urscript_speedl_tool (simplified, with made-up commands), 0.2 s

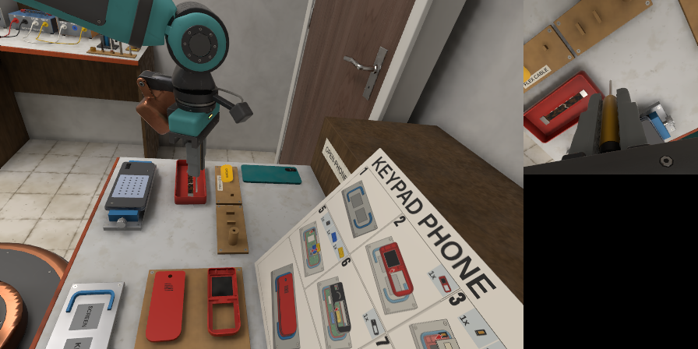R -75 318 453, 3 100 -1, -20 0 -98, 14. Camera 450, 9 57 82, 99 -15 0

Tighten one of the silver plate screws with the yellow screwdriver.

speedl(in_tool([-0.207, -0.126, -0.004, 0.03, -0.02, -0.84]), a=5)
rq_move(254)
